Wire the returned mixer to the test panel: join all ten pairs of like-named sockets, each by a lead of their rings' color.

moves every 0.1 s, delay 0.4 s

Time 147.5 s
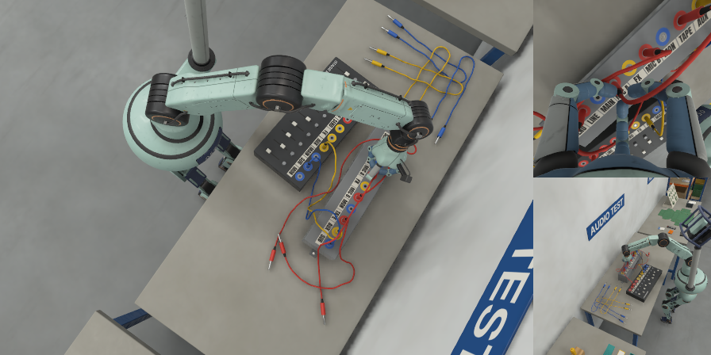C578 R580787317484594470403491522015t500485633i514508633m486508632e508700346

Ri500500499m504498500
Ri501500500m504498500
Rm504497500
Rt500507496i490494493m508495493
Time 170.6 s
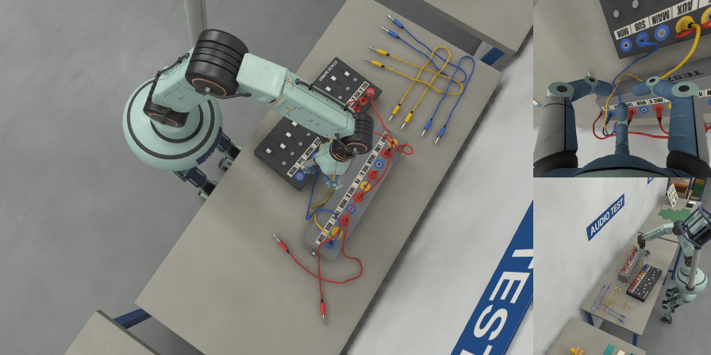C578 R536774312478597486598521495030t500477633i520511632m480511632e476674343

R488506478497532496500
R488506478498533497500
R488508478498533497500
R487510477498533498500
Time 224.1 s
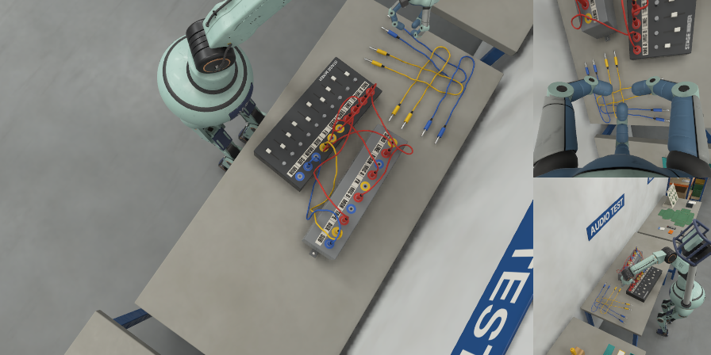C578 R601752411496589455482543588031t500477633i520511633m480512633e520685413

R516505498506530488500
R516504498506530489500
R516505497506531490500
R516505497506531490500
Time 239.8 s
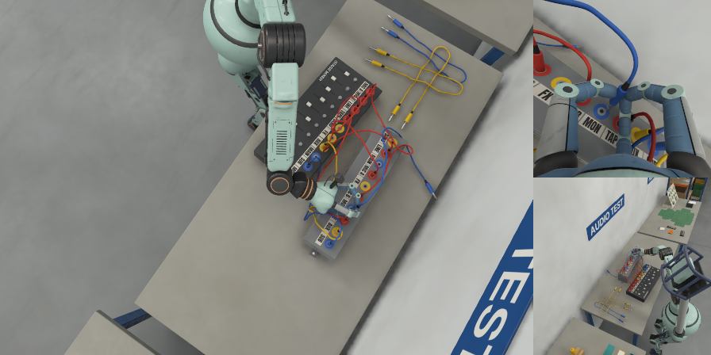C578 R565785289591529470469499405008t500484632i509507631m497508632e509714377

R501505500
R500505499
R499505500
R499506500
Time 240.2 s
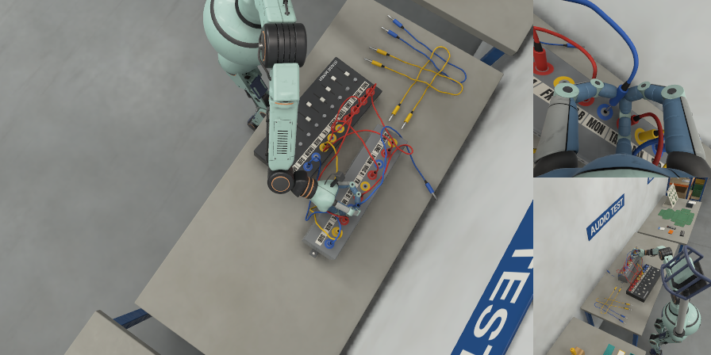C578 R566786290591529469469498405008t500484632i509507631m497508632e509714377

R499506500
R500503499
hold
Rt500515491i487490488m512487486
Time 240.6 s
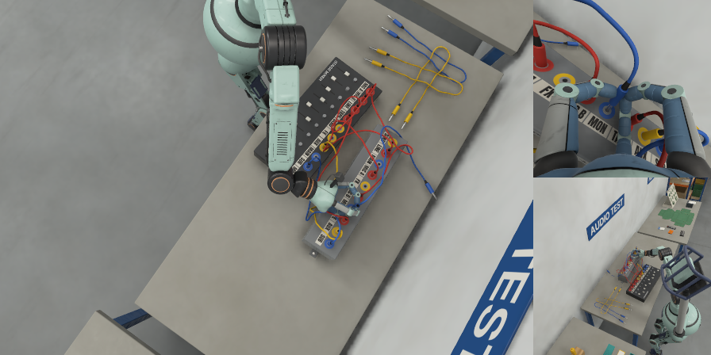C578 R566789290591529469469498405008t500484632i509507631m497508632e510715376

Rt500514492i488491489m511488487
Rt500515490i486489487m513487485
Rt500516490i485489486m515486484
R501501500500500502500t500520487i481486481m518484478
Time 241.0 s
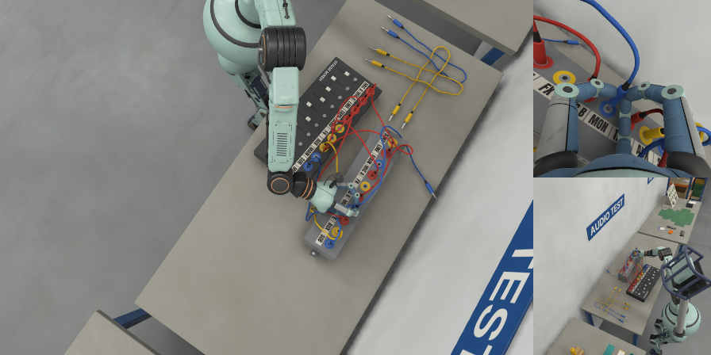C578 R566790290591529469469499405008t500484632i509507631m497508632e509716376

R501501500502500507500t500520486
R500501500504500513500t500522484i478485477m520482474
R499502499506500516500
R498503499506500515500m520482474
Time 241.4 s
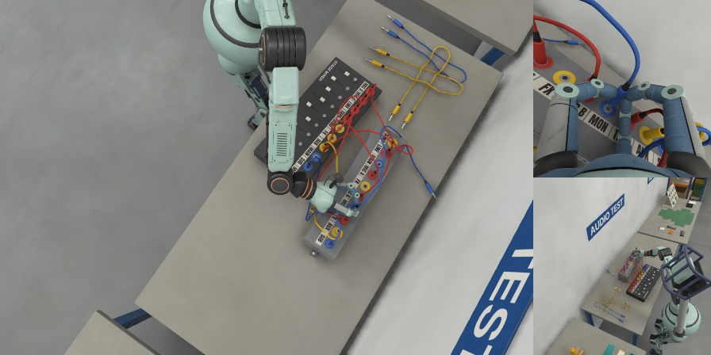C578 R566790290591529470469498405008t500484632i509508631m497508632e509716376

R497506499504500512500i477484476
R497508498502500508500
R497508498m520482473
hold
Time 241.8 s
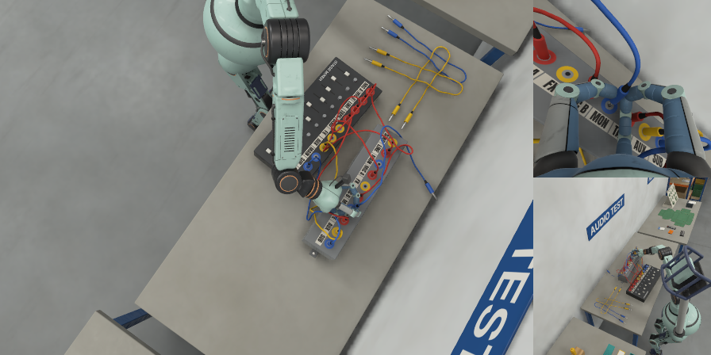C578 R566790290584547472469499405008t500485632i509508631m498508632e511712378

Rt500523483
hold
R499503499
Rt500522484i478485477m520484475
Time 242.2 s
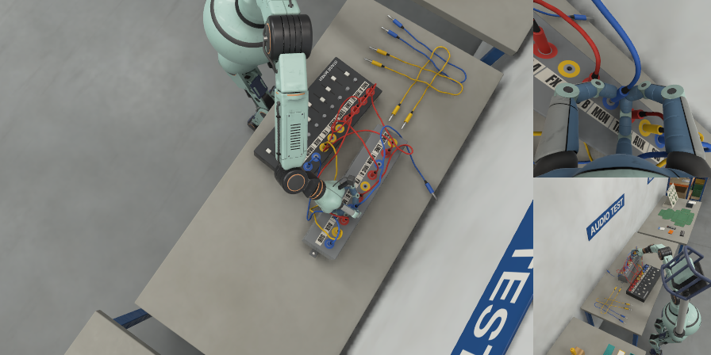C578 R565792290579555474469499405008t500484633i509507631m498508632e512710380

R499501499500500501500t500515490i486490487m511490486
R499500499t500504497i499497497m496499497
Rt500498500i506501501m488503501
R500500499500499503500t500498500i508501502m489503501
R501500500503496510500t500498500i508500502m490502502
R503499501505494517500i506500502m495499501
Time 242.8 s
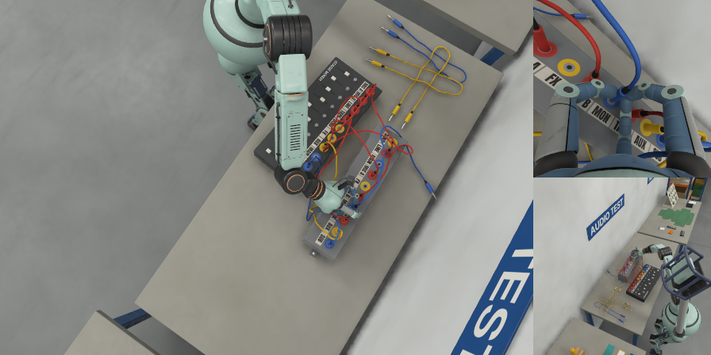C578 R565792290579556474469499405008t500484633i509508631m498508632e512710380

R503498501506493522500i502500501
R502494501506492524500i499500500
R501488501506491525500t500501500
R500486501505492524500
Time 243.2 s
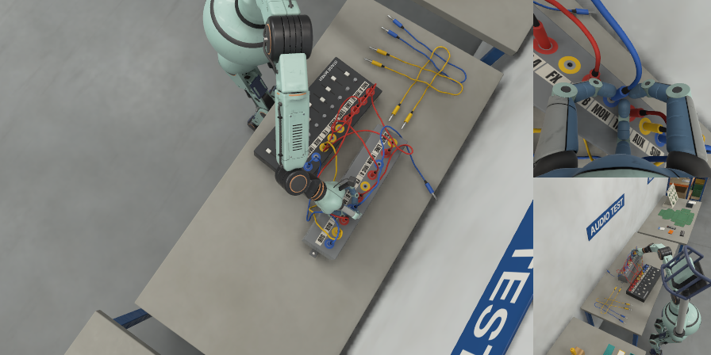C578 R565792290575561477472499404019t500482633i515509632m487511632e513710380

R500491500503494519500
R500495500502497512500
R499498500501499506500
hold
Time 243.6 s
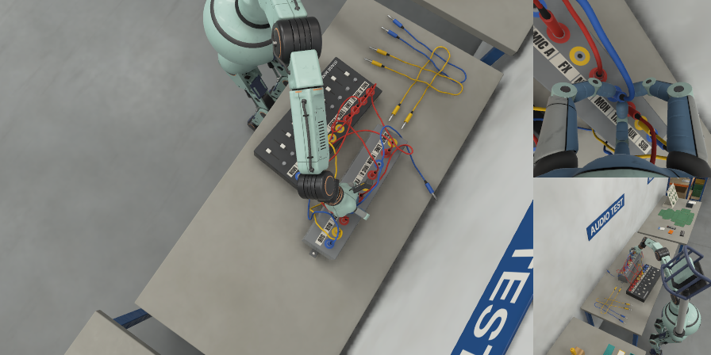C578 R565790291552585491484499401021t500481633i516509633m484509633e518713379

hold
hold
Rt500503500i496498499m504498499
Rt500505500i495497500m505497500
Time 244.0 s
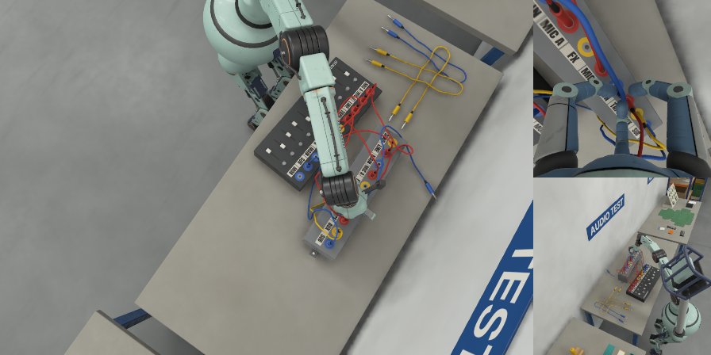C578 R564787291534594496490499401020t500482633i516509633m484509633e522719378

hold
Rt500504500i496498500m504498500
Rt500504500i495497500m505497500
Rt500499500i495497500m501500500
Rt500502499i496498498m504497497
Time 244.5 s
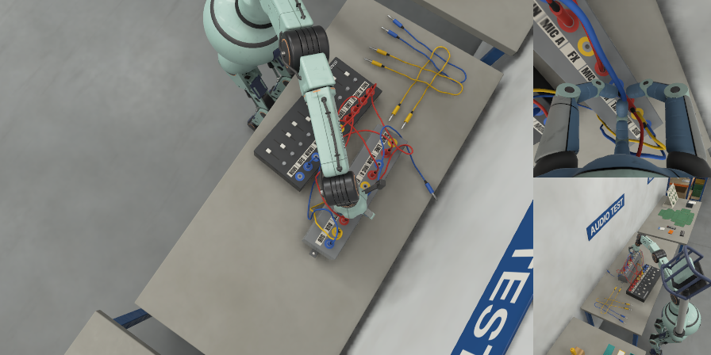C578 R564787291534594496490499401013t500486633i513507633m488507633e523719378

Rt500511492i486492487m515491487
Rt500517488i480489480m522488480
Ri481489481
R501501500t500517487i479488479m524486477
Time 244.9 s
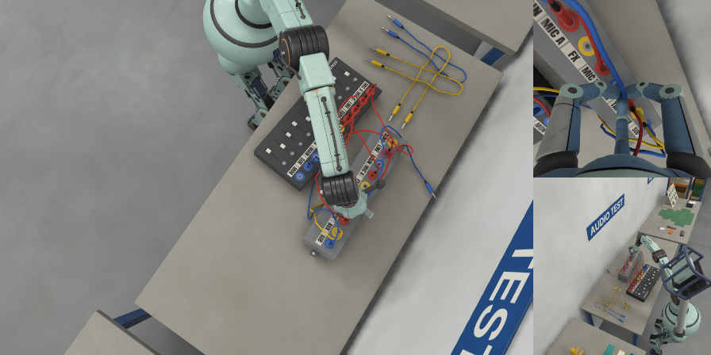C578 R564787291534594496490499401008t500487633i509505634m489506634e522719378

R501504500t500519485i478487476m526485474
R501509499t500520484i476485473m527484471
R502513499
R502516499t500520484i476485473
R502518499
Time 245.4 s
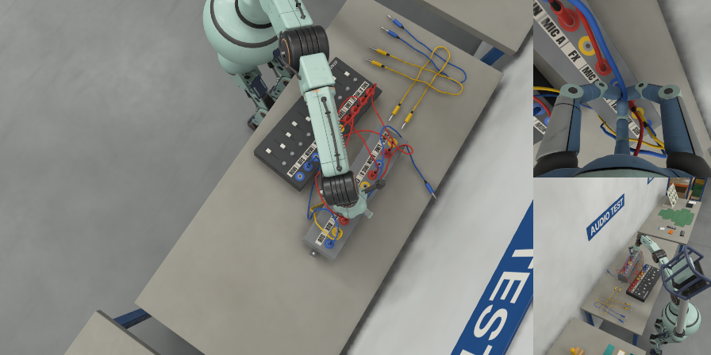C578 R564787291533594496490499401006t500489632i507505632m489507633e523719378

R503518499
R502513499
hold
hold
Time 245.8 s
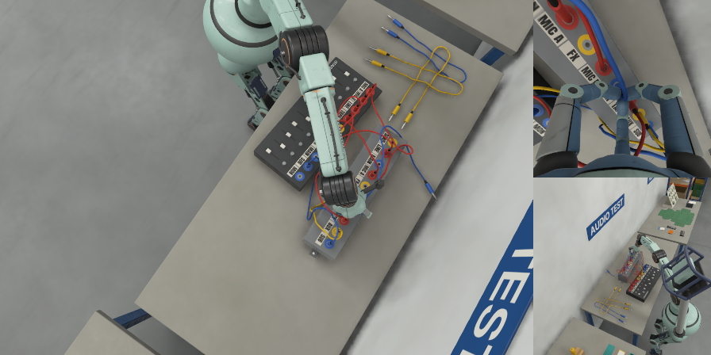C578 R564789291533594496490499401006t500490632i507505632m490507633e523720377

R501506500t500518485i477486475m526484473
R500501500t500509492i487492486m516490485
R500500500t500495500i504501497m500499496
R500497500500499499500t500487502i512506500m491504499
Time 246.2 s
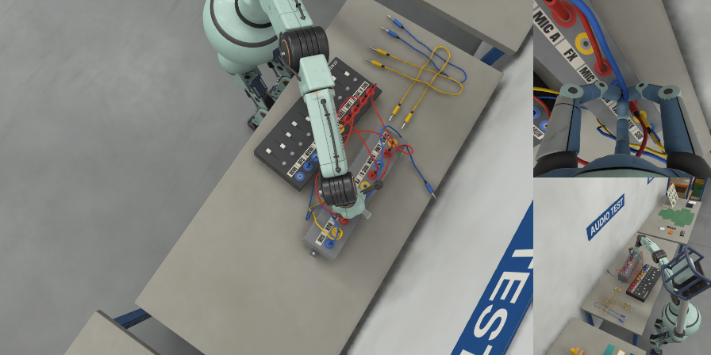C578 R564791291533594495490499401006t500490631i507505632m489507633e523720377

R498483500t500486503i513507501m489505500
R494467500499499499500t500491501i511506502m489506502
R493453502499497500500t500498499i504502501m492504501
R497447505497494502500m495503501
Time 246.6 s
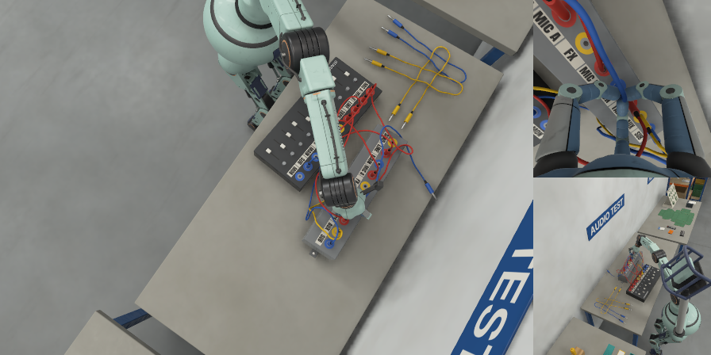C578 R564791291533594496490499401008t500487631i509506631m489507631e523720377

R511452510494486505500t500501500
R527463516491479507500m501500500
R540482518489475508500m503499500
R546497517489473508500m504498500
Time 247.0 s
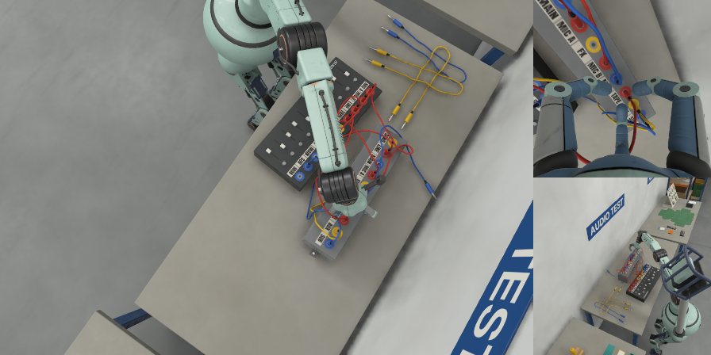C578 R562775291534594496494498400033t500476632i521512632m478512632e521716378

R548506517489471508500
R547510516489471508500
R546515516489472508500
R546522516490472508500
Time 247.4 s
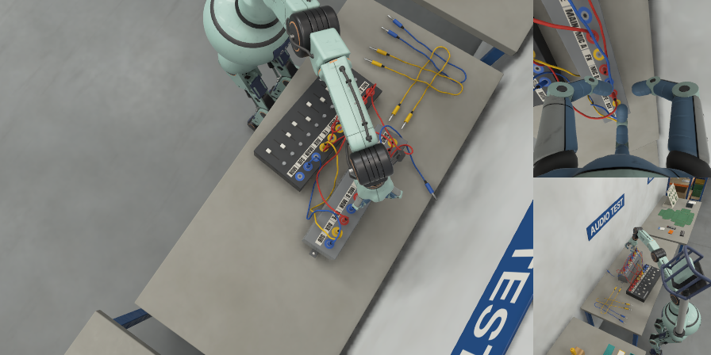C578 R574762298526596492527485405032t500477633i520512632m478513633e527710384

R546529516491471508500
R546534515491471508500
R545539516492472508500
R542541515492474508500
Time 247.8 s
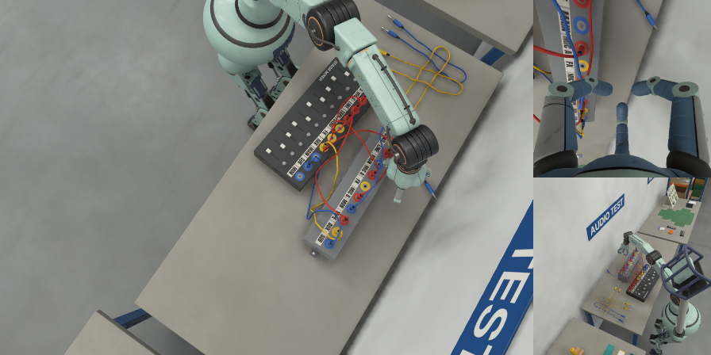C578 R594768305519597486566477429031t500477633i520512632m480512633e539710389

R539543514492476507500
R536545514493477507500
R529543512495481506500
R522540510496486504500
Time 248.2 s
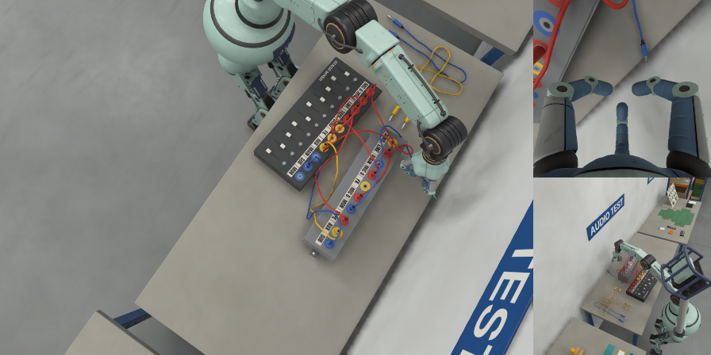C578 R614783312514597481592480467031t500477633i520512632m480512633e551717393

R514532506497491502500
R507524504
R502512501499499500500
hold
